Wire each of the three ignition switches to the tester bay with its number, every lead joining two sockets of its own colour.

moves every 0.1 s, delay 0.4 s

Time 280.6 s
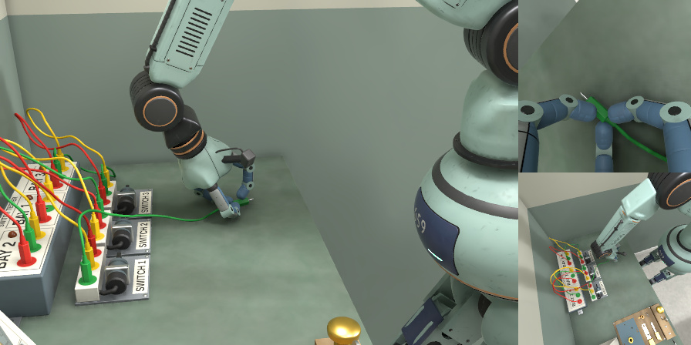C524 R490617473544585529429553453011t500484632i511506632m490505633e510491453

R501500501i492497495m508497495
R501497501
R500489500t500503499i491495493m509496493
R500480500i490495492m510496492
R500483500t500505498i491495494m509496494
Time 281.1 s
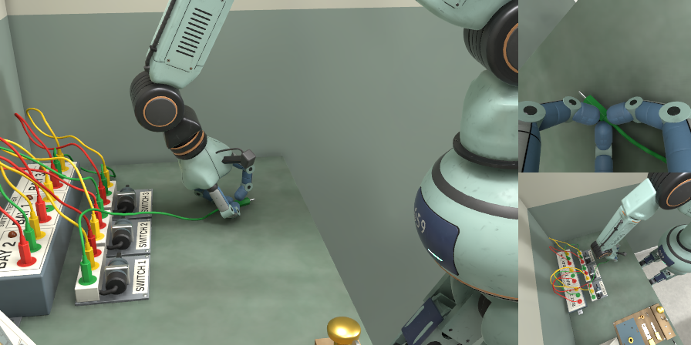C524 R491617473544585529429553453008t500486630i510506632m490505632e510491453

R500492500t500505498
hold
Rt500504498i490495493m510496493
Rt500503499
R500499500m511496493
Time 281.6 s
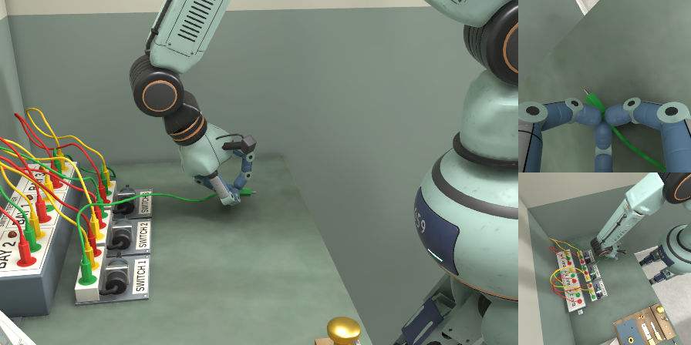C524 R491610473544585529429553453004t500489630i509504632m491504632e513486453

R496489498498499502500i490496493
R491477496496498505500
R487465495494497507500i489496493
R485456494492497508500
R483451494491496509500
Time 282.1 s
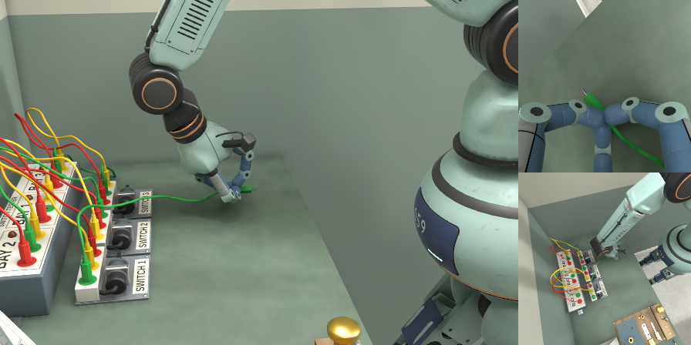C524 R491610473544585529429553453002t500492629i509503632m491503632e514484453

R483451493491496509500
R482451493491496510500
R481451493490496510500
R478457492490496510500
R472463489490495510500
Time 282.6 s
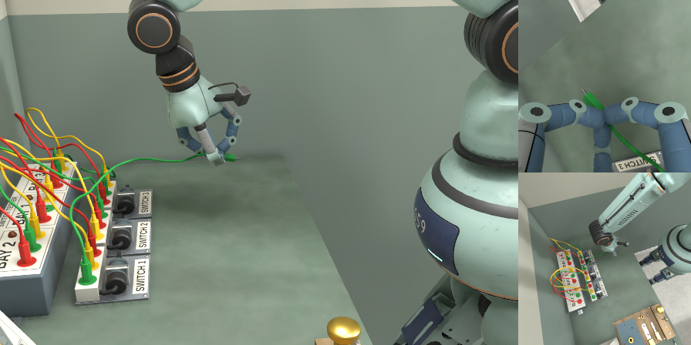C524 R482588469529594519426535442001t500491629i508503632m491502632e528468454

R466473486489495511500
R460481484489495512500
R455487483488495512500
R453491482488495512500
R453497482488495513500
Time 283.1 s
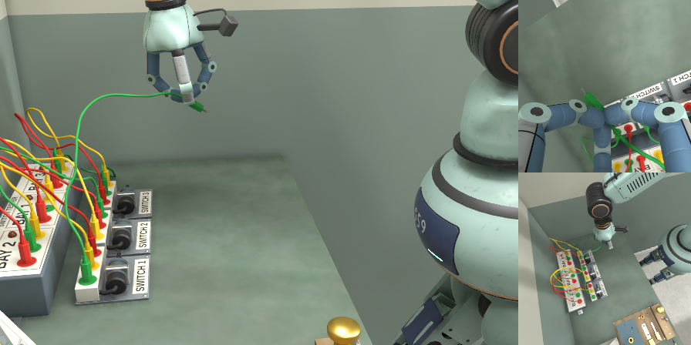C524 R467563462508600499428505431001t500491629i508503632m491502632e538461455

R453501481488495513500
R455507482489495512500
R457512482489495512500
R464522483489496512500
R473532484489496512500
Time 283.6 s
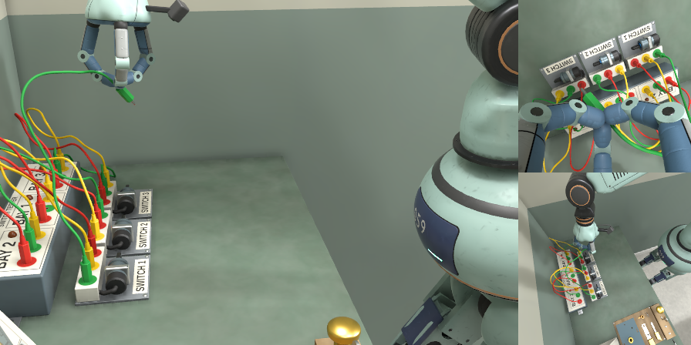C524 R444559452489597479436477427001t500491629i508503632m491502632e530467457

R483541487491496510500
R491547490493497508500
R496544493495499505500
R499538497497500503500
R500528499
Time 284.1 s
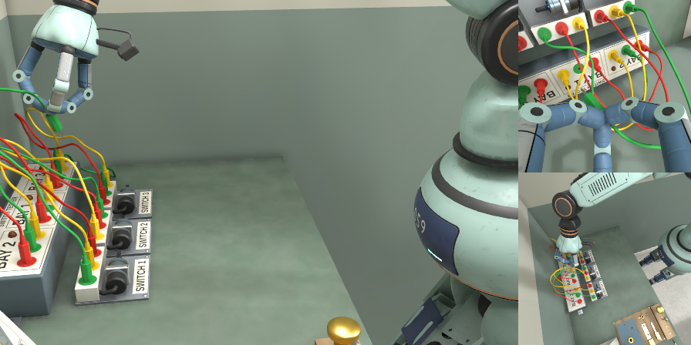C524 R424569442472587458450450429001t500491629i508503632m491502632e518479459

R501519500500500500500
R501510500
hold
hold
hold
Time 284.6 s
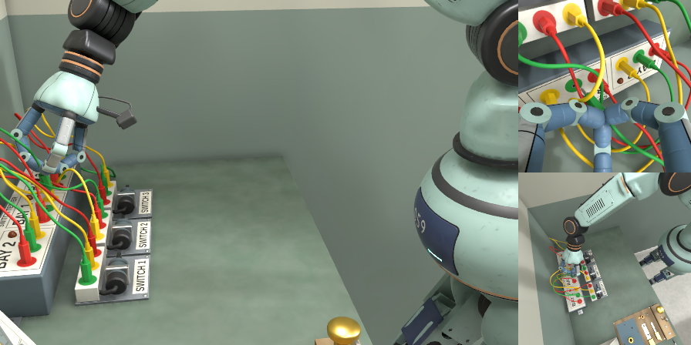C524 R422588439468582452455443431001t500491629i508503632m491502632e512487460

hold
R497501501501500501500
R494503502501499502500
R493504501501499502500
R494504500
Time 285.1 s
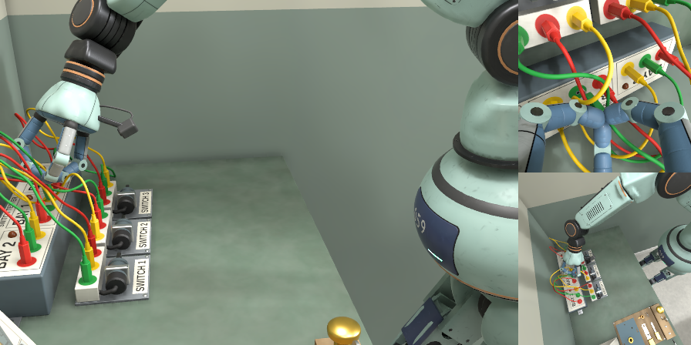C524 R422590439468582452455443431001t500491629i508503632m491502632e512488460

R496504499
R497504499
R498502500501501499500
R500502502503500498500
R503501503506500496500
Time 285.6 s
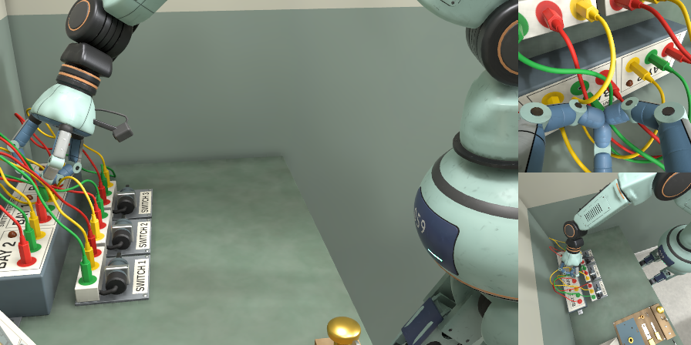C524 R419592439467582453457443430001t500491629i508503632m491502632e510490460

R504501503509500494500
R503502503508500494500t500503499
R503503503506500496500m512496492
R502502502504500498500
Rt500504498i488496492
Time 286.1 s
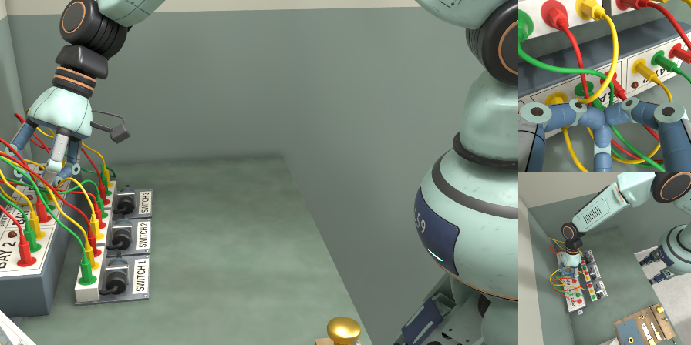C524 R420593440470586459455449427001t500492629i508503632m491502632e510490458

hold
hold
Ri488495492
R500503500t500505497i486494490m514494490
R500507500i486494489m515494489
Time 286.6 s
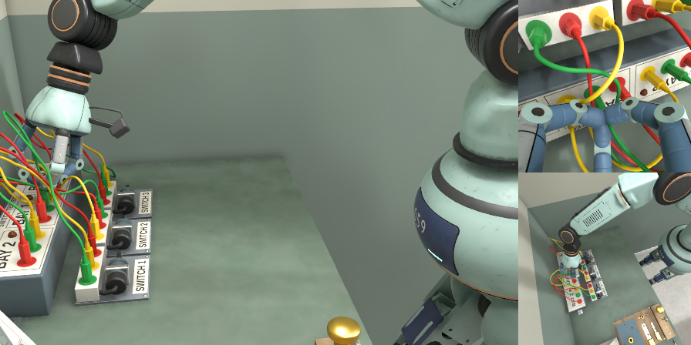C524 R421593441474591466452458423001t500492630i508503633m491502633e510490457

R500510500
R499513499t500505497
R500513499
R501512499
hold
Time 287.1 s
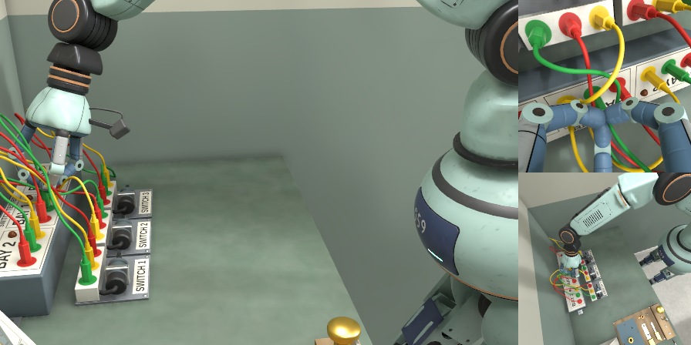C524 R420594441474590466453457423001t500493630i508503633m491503633e509491457

R500511499
R499510500
hold
R499510499
hold
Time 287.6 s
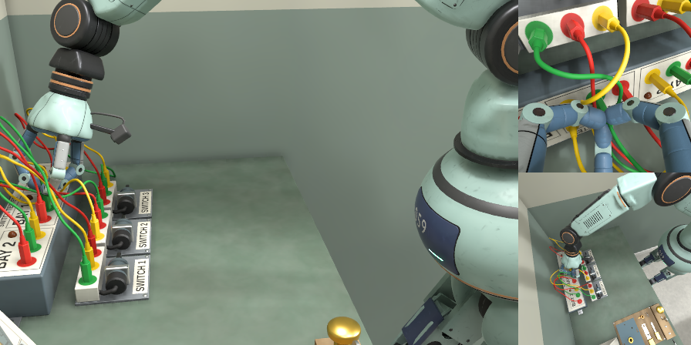C524 R420596442474590466453457423001t500493629i509504632m491503633e509492457

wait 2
R499509499
R499505499t500503499i487494492m513494491
R499500499t500498501i495498496m505499495
R499498499t500492503i503503500m497504499
R500496499t500491503i506505500m495505500
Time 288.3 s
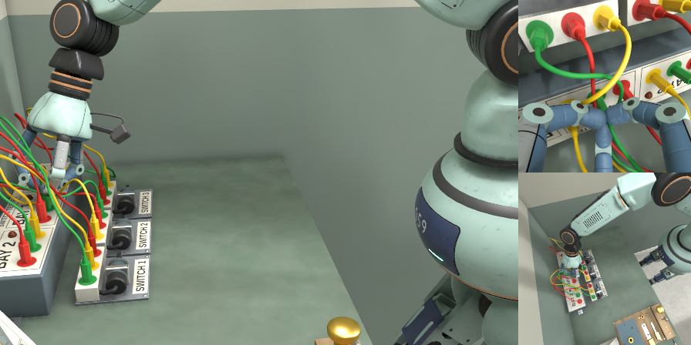C524 R420596442474590466453457423001t500493629i509504632m491503633e509492457

R502490502i506506501m494506501
R505484506m495505501
R508473511i501501500m498502500
R512466515
R513468514m501499500
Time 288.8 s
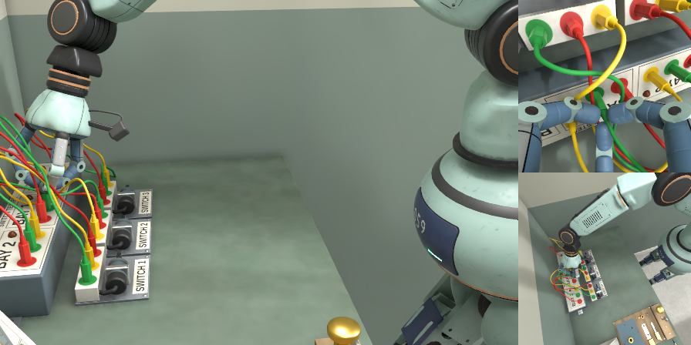C524 R421593442474591466452458423014t500484632i513507632m487507632e510490457

R513474511
R515472512
R519465515
R522462516
R524462516t500494500i505503500m494503500
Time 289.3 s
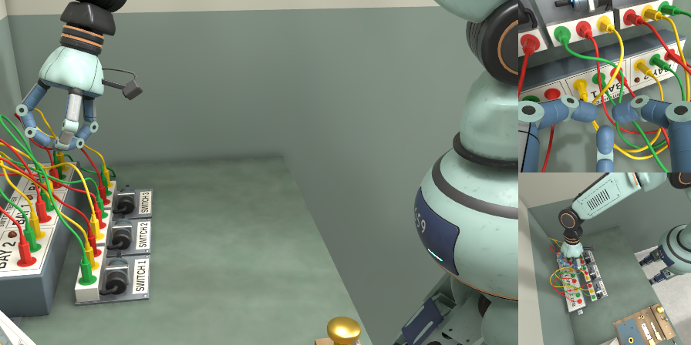C524 R426578448474590466452458423017t500483633i514509633m486509632e518479460

R526464514t500486501i512506500m488506500
R529466512t500488501i511506500m489506500
R533470509t500493500
R535473507t500498499
R530479504
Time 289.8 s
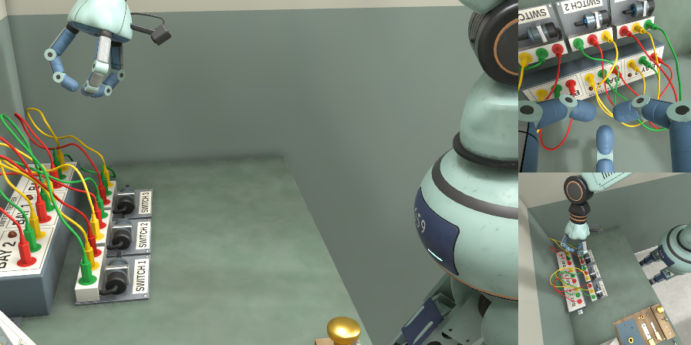C524 R440556458474590466453457423034t500474633i521512632m479512632e532466461

R523485503
R512493501
R504498500
R500500500500500499500
hold
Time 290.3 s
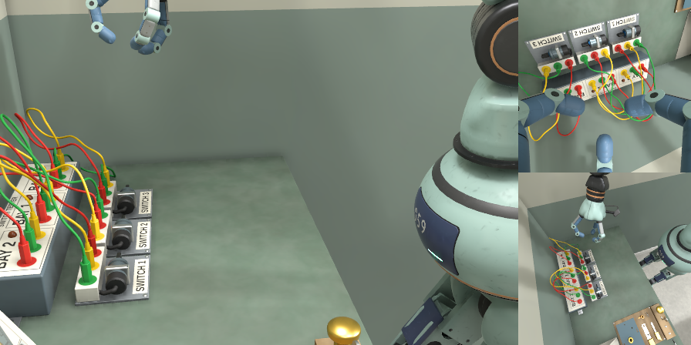C524 R455545461474590466453457423044t500470632i526515632m474515633e548455460

hold
hold
hold
hold
hold
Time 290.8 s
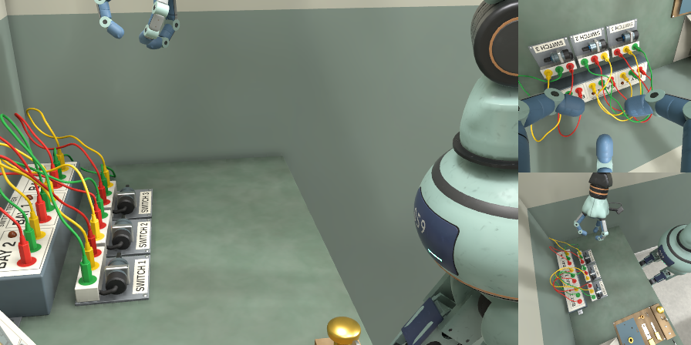C524 R456544461475591466452458423044t500470632i526515632m474515633e549455459

hold
hold
hold
hold
hold
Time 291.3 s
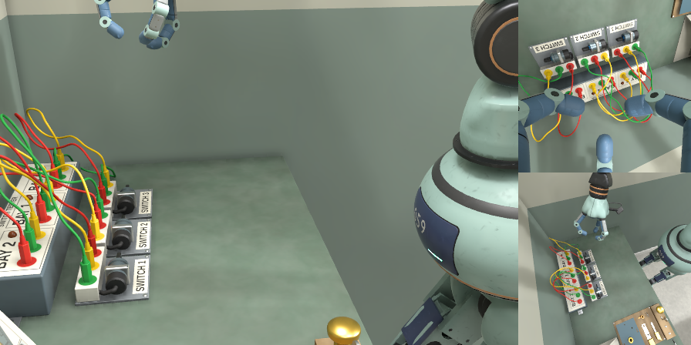C524 R456544461475591466452458423044t500470632i526515632m474515633e549455459

hold
hold
hold
hold
hold
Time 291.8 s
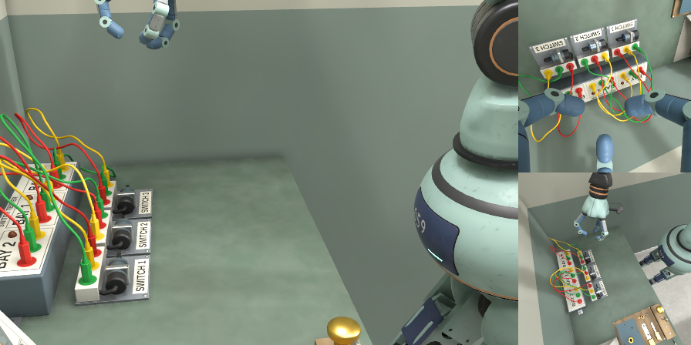C524 R456544461475591466452458423044t500470632i526515632m474515633e549455459

done
